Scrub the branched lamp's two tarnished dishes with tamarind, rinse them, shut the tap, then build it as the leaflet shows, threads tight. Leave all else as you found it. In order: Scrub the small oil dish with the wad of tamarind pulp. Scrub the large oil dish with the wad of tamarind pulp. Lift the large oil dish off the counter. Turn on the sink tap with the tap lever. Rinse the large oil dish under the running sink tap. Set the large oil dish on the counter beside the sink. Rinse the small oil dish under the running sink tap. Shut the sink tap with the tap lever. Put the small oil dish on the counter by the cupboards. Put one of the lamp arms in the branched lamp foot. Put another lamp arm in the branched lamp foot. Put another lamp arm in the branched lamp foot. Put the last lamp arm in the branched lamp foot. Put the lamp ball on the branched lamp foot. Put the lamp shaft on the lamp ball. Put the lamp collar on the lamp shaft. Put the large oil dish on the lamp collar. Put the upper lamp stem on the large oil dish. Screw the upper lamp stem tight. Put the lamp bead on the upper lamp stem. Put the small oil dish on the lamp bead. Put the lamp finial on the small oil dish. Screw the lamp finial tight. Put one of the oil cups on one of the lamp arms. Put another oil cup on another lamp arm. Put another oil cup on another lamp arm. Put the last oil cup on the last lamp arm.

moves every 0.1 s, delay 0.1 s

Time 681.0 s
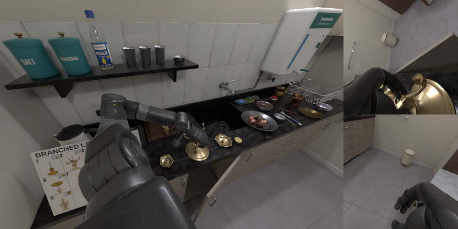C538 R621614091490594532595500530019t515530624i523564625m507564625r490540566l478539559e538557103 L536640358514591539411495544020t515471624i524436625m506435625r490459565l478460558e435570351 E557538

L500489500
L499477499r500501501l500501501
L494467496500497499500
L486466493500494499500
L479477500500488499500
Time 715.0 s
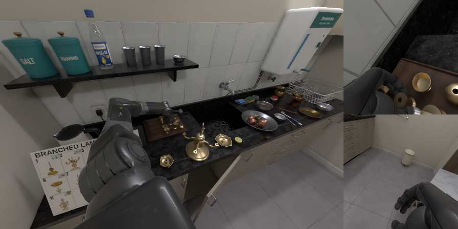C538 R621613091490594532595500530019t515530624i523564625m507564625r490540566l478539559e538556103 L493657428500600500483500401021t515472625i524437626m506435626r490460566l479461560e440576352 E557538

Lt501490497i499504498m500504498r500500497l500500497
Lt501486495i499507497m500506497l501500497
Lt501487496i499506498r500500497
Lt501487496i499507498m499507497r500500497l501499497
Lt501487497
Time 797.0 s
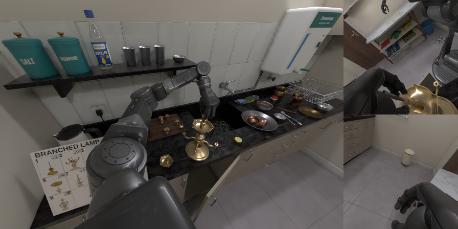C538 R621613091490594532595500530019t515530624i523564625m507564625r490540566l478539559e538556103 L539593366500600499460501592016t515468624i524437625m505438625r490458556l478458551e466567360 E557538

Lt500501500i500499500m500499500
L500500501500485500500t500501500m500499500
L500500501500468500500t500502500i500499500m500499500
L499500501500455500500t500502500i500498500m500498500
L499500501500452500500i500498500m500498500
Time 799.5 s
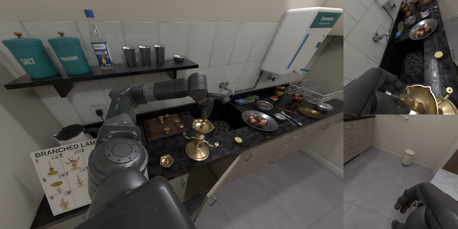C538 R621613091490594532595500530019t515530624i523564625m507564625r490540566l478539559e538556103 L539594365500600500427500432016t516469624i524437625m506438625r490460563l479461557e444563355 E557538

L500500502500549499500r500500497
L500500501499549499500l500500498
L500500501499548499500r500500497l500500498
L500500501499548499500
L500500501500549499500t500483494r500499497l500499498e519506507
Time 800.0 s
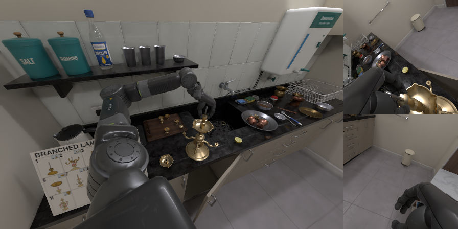C538 R621613091490594532595500530019t515530624i523564625m507564625r490540566l478539559e538556103 L538594366500600500400500505016t516468624i524437625m507438625r491460559l479460554e441562354 E557538

L500500501500549500500
L500500501500549500500
L500500501499548500500m499509496r499499498l500499498
L500500502500548500500t500485495i498510497m499508497
L500500502500546500500t500490497i499507498m500505498e545504506
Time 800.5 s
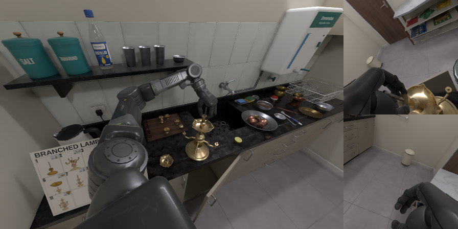C538 R621613091490594532595500530019t515530624i523564625m507564625r490540566l478539559e538556103 L539594366501600499435501576016t515468624i524437625m506438625r490458556l478458551e458567358 E557538

L500500501500533500500t500496499i500503499m500502499r500500501l500500501
L499500501500514501500t500501500i501500500m501500500r501501501
L499500502500488501500t500501500i500499500m500499500
L498500502500468501500t500501500i500498500m501498500l501501501
L498500501500456500500t500502500i499497500m500497500
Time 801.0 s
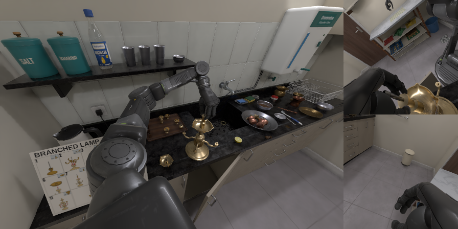C538 R621613091490594532595500530019t515530624i523564625m507564625r490540566l478539559e537556103 L538593366500600499444501583020t515471624i524435625m506436625r491459557l478459552e461566359 E557538

L499500501500453500500m500498500
L500500501500462500500t500501500
L501500501500473499500
L502500501500480499500m500501499
L501500502500483499500
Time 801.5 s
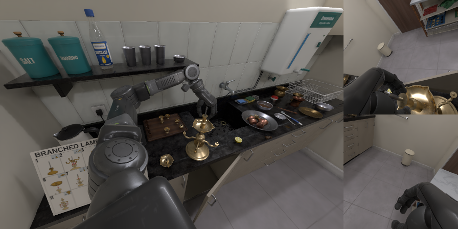C538 R621613091490594532595500530019t515530624i523564625m507564625r490540566l478539559e538556103 L538593366500600500408500539024t515472624i524433625m506434625r491459557l479459553e447564356 E557538

L501500502500484500500m500499500r500500502l500500501
L500500501500483500500t500501500r499501504l500501502
L500500501500473500500l501502503
L500500501499462500500r499500506l501502503
L501500500499455500500t500501500r500499504l500501503
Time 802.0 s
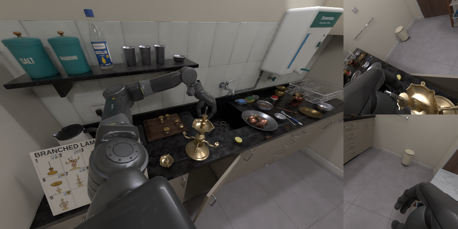C538 R621613091490594532595500530019t515530624i523564625m507564625r490540566l478539559e538556103 L538593366500600500400500499025t515473624i524433625m506433625r490460562l479461556e440561354 E557538

L501500500500453500500r500499503
L501500501500452500500r500500502
L502500501500452500500l500500501e515502506
L502500501500451500500l500500501
L502499501500451500500
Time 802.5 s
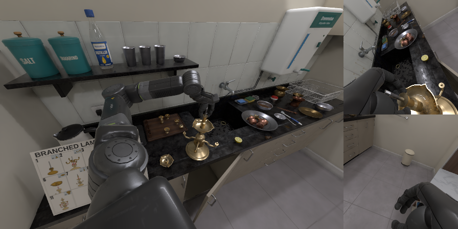C538 R621613091490594532595500530019t515530624i523564625m507564625r490540566l478539559e538556103 L539594366501600500430500428025t515473624i524433625m506433625r490460566l478462558e444562356 E557538

L501500501499452500500l501499501
L501500502499454501500t500499500i500503500m500502500
L501500502500467501500t500496500i500505500m500505500e535504506
L501500501500485501500i500505500m500505500
L499500501500511501500i500504500m500505500
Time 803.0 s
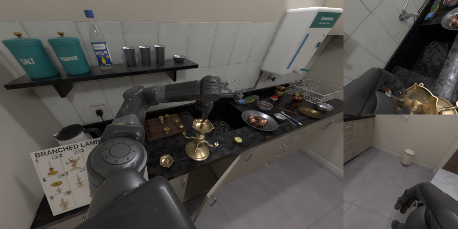C538 R621613091490594532595500530019t515530624i523564625m507564625r490540566l478539559e538556103 L539593365501600500484500401020t515472624i524437626m506436626r490460566l479461559e460565359 E557538

L499501502500532501500t500497499i500502499m500501499
L499501502500545501500t501490497i499505498m500505497r500500498l500500498
L499501501500548500500t501482494i498509496m499507496r500500497
L500500501499549500500i498510497l500500497
L500500501499549499500t499483495i499512496m500508497r500500497
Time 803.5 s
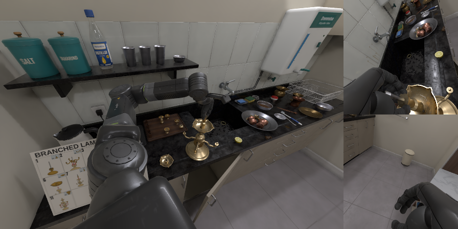C538 R621613091490594532595500530019t515530624i523564625m507564625r490540566l478539559e538556103 L539594365500600500427500432016t517469623i523436625m506438624r490460563l479461557e444562355 E557538

L500500502499549499500t499484495r500500497l501499498
L500500502500549499500t498484495l501499498
L501500501500549499500r500500497l500499498
L501500501500549499500
L500500501499549499500t496485495r500499497l500500498
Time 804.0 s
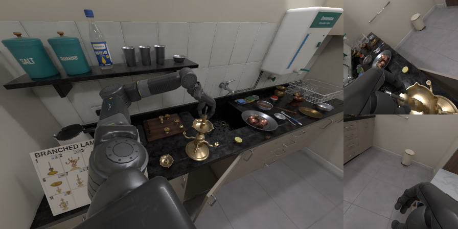C538 R621613091490594532595500530019t515530624i523564625m507564625r490540566l478539559e538556103 L539594366500600500400500505015t518468623i525437625m506438624r490460559l479459554e441562354 E557538

L500500501499548500500e528508509
L500500501500548500500m500507497r500499498l500499498
L500500500500549500500
L499500500500549500500
L499500500500547500500t495485495i497513496m500505498r499499499
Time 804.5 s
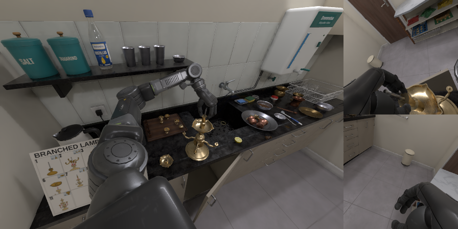C538 R621613091490594532595500530019t515530624i523564625m507564625r490540566l478539559e538556103 L539594366501600500434501575015t519468623i525436625m506440624r490459557l478458551e457566358 E557538

L498500500500533501500
L497499500500516501500t493485495m500503499r500498499
hold
L498499501500497500500
Lt495484495i499516496m501503499
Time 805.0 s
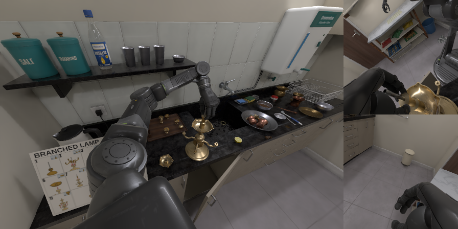C538 R621613091490594532595500530019t515530624i523564625m507564625r490540566l478539559e537556103 L539594366501600499458501591014t516468623i523435626m505442624r490457556l478458551e465567359 E557538

hold
L498500501500500500500
hold
L498500501
Lt502487496i498512496m500501499
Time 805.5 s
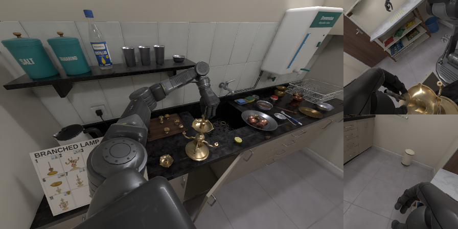C538 R621613091490594532595500530019t515530624i523564625m507564625r490540566l478539559e537556103 L539593366502600499456502590012t510467623i524437626m506442624r490457556l478458551e465568359 E557538

Lt503490497i498511496
L499500501500500500500t503491498i498510497m500499500
Lt504491498
hold
Lt504489497i498512496m500502500
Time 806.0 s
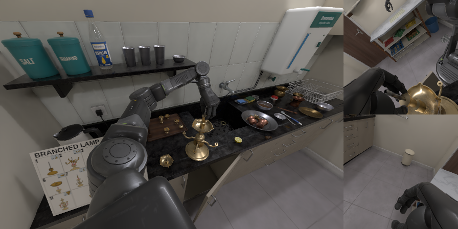C538 R621613091490594532595500530019t515530624i523564625m507564625r490540566l478539559e538556103 L540593366503600499456502590013t511467624i524436626m506441624r490457556l478458551e465568359 E557538

Lt503491498i499510497m500501500
Lt501497499i499504499
Lt500501500i500499500m500499500
Lt500501500i500498500m500498500
Lt500501500i500498500m500497500
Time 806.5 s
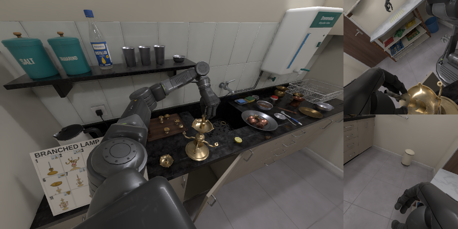C538 R621613091490594532595500530019t515530624i523564625m507564625r490540566l478539559e538556103 L540593366503600499456502590016t511469624i524435626m506441624r490457556l478458551e465568359 E557538

Lt500502500i500498500m500497500
Lt501505500i500495500m500493500r500501501l500500501
Lt503507500m500491500r500502504
Lt503504500i500498499r500501503l501502505
Lt503502501m500497501r500501506l500501503
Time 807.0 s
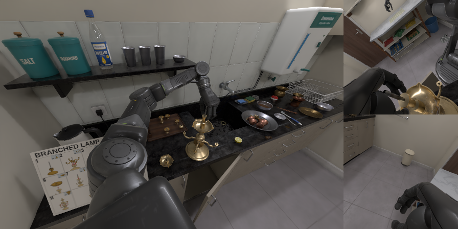C538 R621613091490594532595500530019t515530624i523564625m507564625r490540566l478539559e538556103 L539593366502600499456502590030t513475624i524430626m506431625r490459559l478459553e465568359 E557538

L501500502500498500500r500501505
L500500502500484501500r500500504l501502503
L499500502500468501500r500500502l501502503
L498500501499456501500r500500502l501501504
L498500500499453500500l500500502
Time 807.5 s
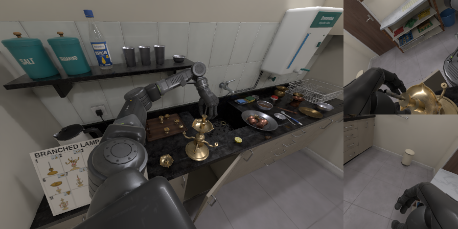C538 R621613091490594532595500530019t515530624i523564625m507564625r490540566l478539559e538556103 L539594366501600500428501569030t515476625i524431625m506431625r490459564l479462558e456567358 E557538

L499500500499453499500
L501500501499453499500r500500501
L501500501499453499500
L501501501499453500500
L501500500499454500500
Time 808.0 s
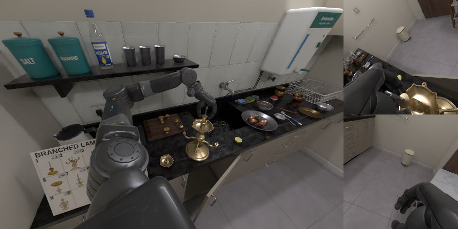C538 R621613091490594532595500530019t515530624i523564625m507564625r490540566l478539559e538556103 L539594366501600500400501498030t515476625i524431625m506431625r490459566l479461559e440562354 E557538

L501500500499453500500
L501499501499453500500
L501500501499453500500
L502500502499453500500e525506509
L502500501499453500500
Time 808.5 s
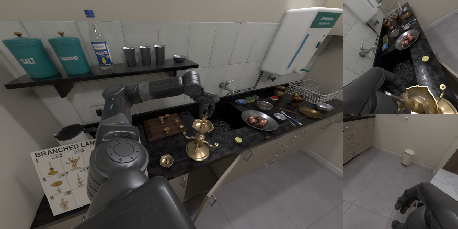C538 R621613091490594532595500530019t515530624i523564625m507564625r490540566l478539559e538556103 L539594366502600499430501428030t515476625i524431625m506431625r490459566l479461559e444563355 E557538

L502500502499453501500
L501500501499454501500
L501500501500468501500
L500500501
hold
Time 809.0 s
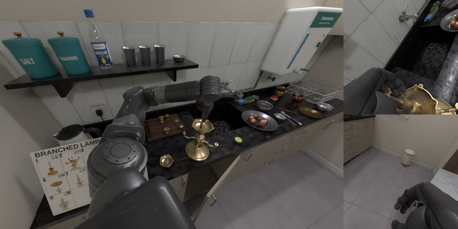C538 R621613091490594532595500530019t515530624i523564625m507564625r490540566l478539559e538556103 L539593366503600500483501401030t515476625i524431625m506431625r490459566l479461559e459567359 E557538

Lt500496500i500502500m500503500
Lt500494500i500504500m500505500
Lt500494500i500504500m500505500
Lt500499500i500504500m500505500
Li500504500m500505500
